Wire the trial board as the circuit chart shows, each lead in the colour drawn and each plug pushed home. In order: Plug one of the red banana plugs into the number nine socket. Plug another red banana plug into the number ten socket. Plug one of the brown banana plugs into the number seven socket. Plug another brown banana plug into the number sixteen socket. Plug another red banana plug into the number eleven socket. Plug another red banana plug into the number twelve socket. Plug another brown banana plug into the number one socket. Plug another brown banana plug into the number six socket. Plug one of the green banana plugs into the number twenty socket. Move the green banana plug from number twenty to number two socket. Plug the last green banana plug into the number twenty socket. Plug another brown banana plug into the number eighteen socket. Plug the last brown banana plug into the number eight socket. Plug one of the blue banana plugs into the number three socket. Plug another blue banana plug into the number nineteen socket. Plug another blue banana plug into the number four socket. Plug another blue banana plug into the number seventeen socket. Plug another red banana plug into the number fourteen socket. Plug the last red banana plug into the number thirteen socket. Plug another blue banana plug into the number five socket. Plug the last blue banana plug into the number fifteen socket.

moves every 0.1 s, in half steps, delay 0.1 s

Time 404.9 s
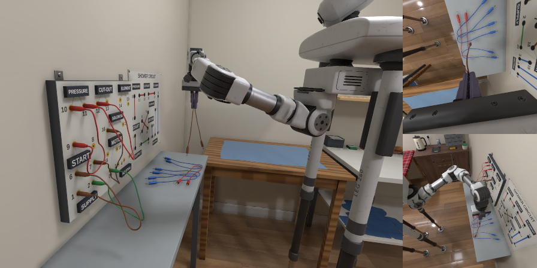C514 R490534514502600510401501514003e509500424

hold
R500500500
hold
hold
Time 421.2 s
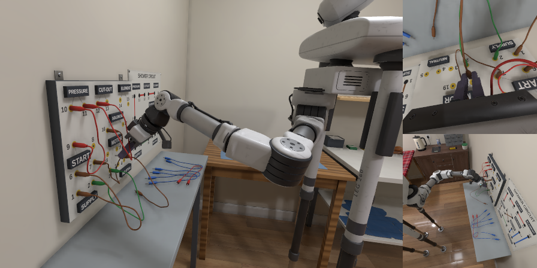C514 R436564422436577509486500401010e546540367

hold
hold
hold
R490498501
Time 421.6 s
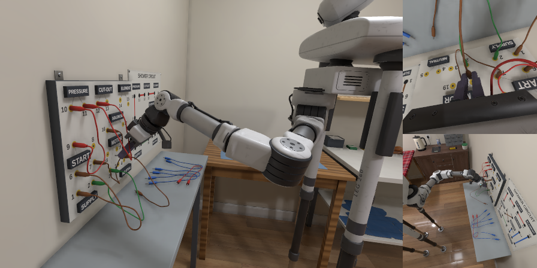C514 R436564422436577509486500401010e546540367

R480494502
R475496506
R476500504
R480504502
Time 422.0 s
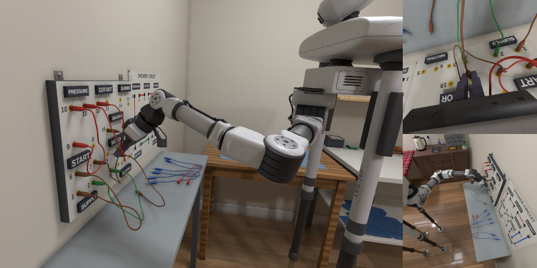C514 R432563423437577509486500401010e543539369

R486506502
R490504503
R494500500
R494500500
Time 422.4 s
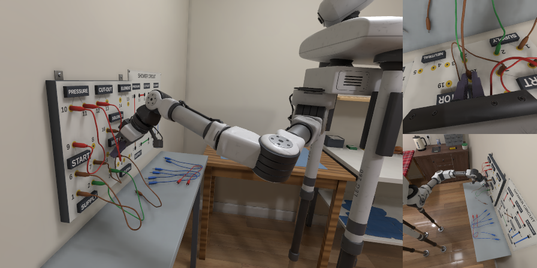C514 R429564423436577509486500401010e541540371

hold
hold
R492500501
R484500503501500502500
R480502502502500506500
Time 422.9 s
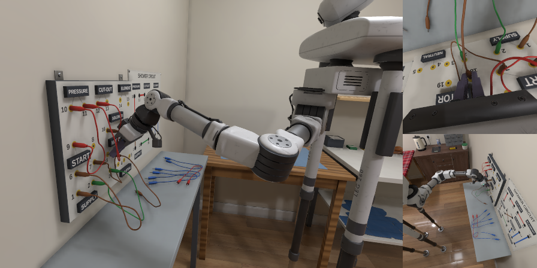C514 R428564424437577509486500401010e540540371

R480502502501500508500e497502503
R478500503499500504500
R480500502500500500500
R480500502501500504500
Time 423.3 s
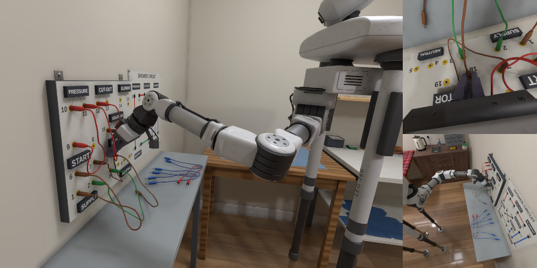C514 R426564424435576509486500401010e539539372

R480500502501500508500
R482500502501500510500
hold
hold
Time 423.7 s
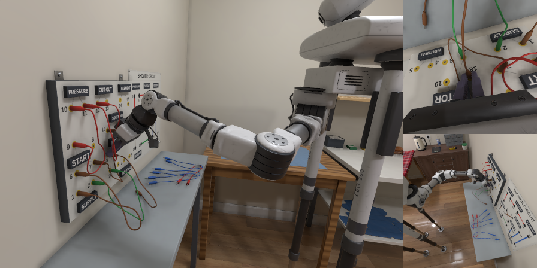C514 R426564424435576509486500401010e539539372

R485500501501500504500
R492500501501500502500
R497500499500500500500
R504500499499500498500
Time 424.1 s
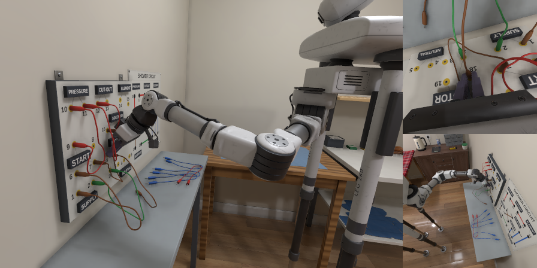C514 R426564424435576509486500401010e539540372

hold
hold
R504500499499500498515
hold
hold
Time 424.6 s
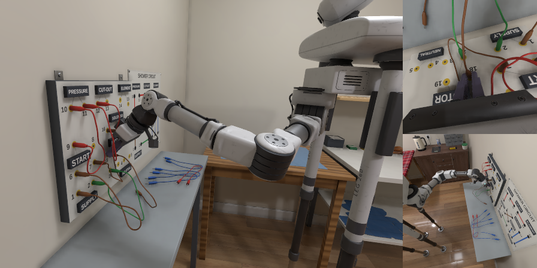C514 R426564424436576509486500401010e539539372

hold
hold
hold
R504496501
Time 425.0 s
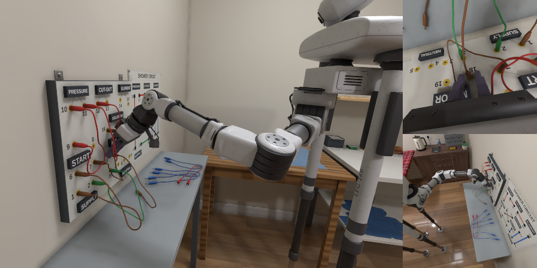C514 R427564424436576509486500401025e539539372

R523478499
R546460493e528480476
R576460488e553486462
R602472483e570496456
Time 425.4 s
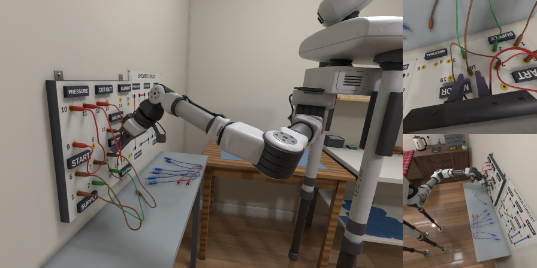C514 R434558423436576509486500401025e542537369

R613486484e579504457
R615496485e587510459
R616502487501502497500
R612512495501506496500
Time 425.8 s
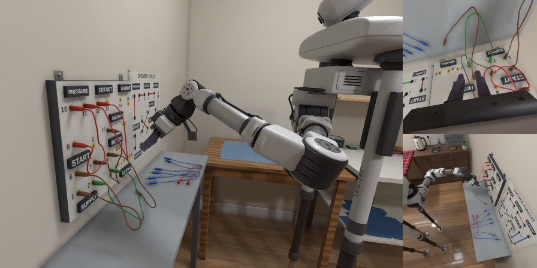C514 R458555420436576509486500401025e560538360

R585544521498518494500
R549576547498532494500e532544500
R514594563500538494500e503546510
R492596566498538494500e480542515
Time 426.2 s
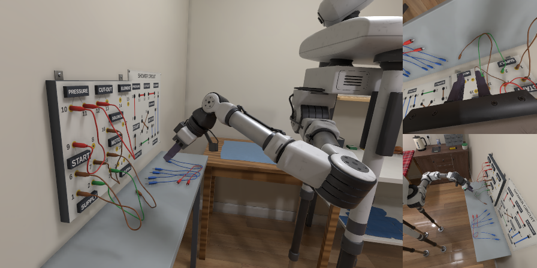C514 R473566426440578519470500405025e573545357

R480594568498538494500e463538521
R471592564498536494500
R451582556499528496500
R429570546497520497500
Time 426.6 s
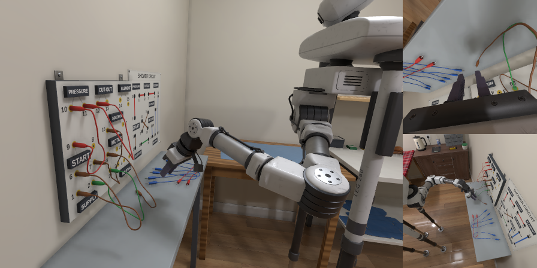C514 R468586440451581533445500417025e566554361

R408552534497512499500e421508541
R400536522e423500542
R414522513e438498537
R437512508e457498529
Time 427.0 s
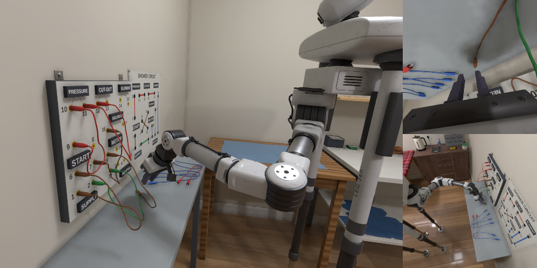C514 R449598447455582536438500421025e549557370

R465502503
R485498501
hold
hold
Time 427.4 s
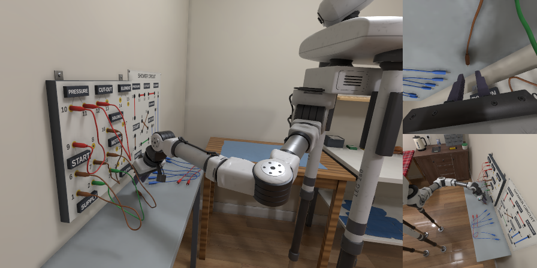C514 R442599448454582535439500421025e543557374

hold
R500526500503496501500
R500552500503492501500
R500556500501492502500
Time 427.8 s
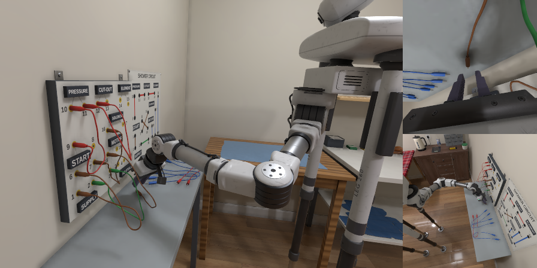C514 R442603448453581535440500420025e543558374

R500542500
R499522498
R500508500
R500502500499500498474e497492499
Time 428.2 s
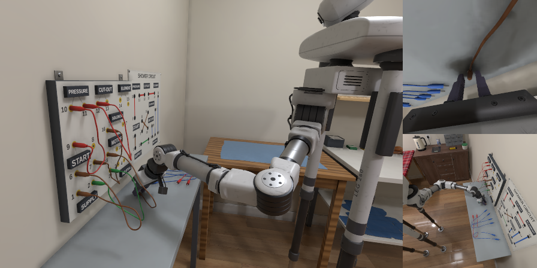C514 R442610448452581534442500418026e545564376

Re497492499
R500502500500500500500
hold
hold
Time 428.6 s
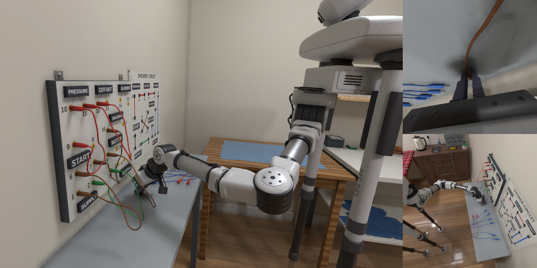C514 R442610448452581534442500418011e545563376

hold
hold
hold
hold
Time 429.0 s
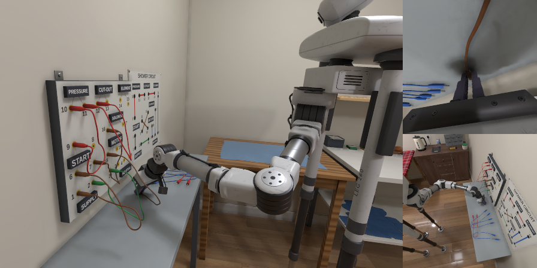C514 R442610448452581534442500418010e545563376

hold
hold
hold
hold
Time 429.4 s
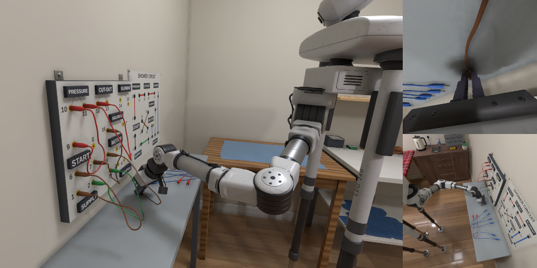C514 R442610448452581534442500418010e545563376

R499472498
R500438500
R503414501e487456487
R507408502e491450484
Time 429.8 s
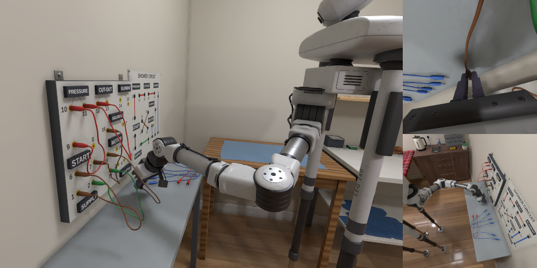C514 R442601448452581534443500418010e544560375

R530418496500494500500
R558434491500488500500
R585454483499482498500
R599466474499476498500e565492460
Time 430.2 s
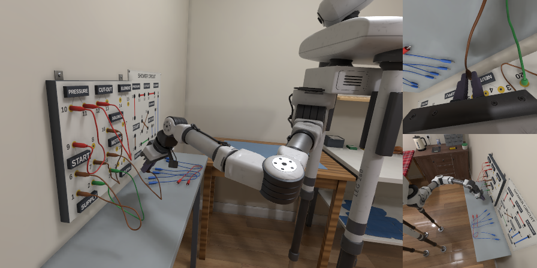C514 R451584447449581531448500415010e546552370

R590460454499474498500e570486458
R569448433499474498500e569478461
R534440417501478497500e555468469
R505434406501480497500
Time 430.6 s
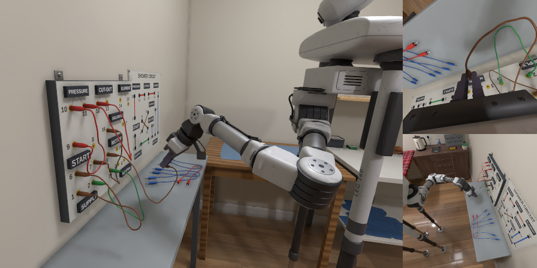C514 R468574435445581520465500406010e561549362

R489432403500482500500
R485430402500484500500
R483430403500484500500e525460486
R475436409500484500500e513454489
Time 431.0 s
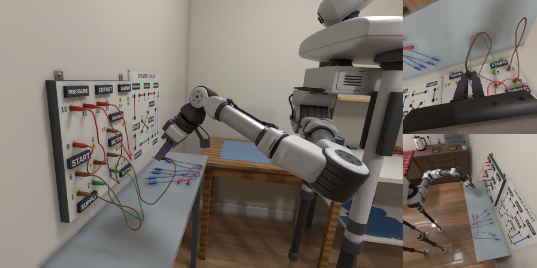C514 R466559414444581514478501403010e569542357

R443456436498486501500
R408478469498492501500
R387496497
R388502511501498502500e413484537
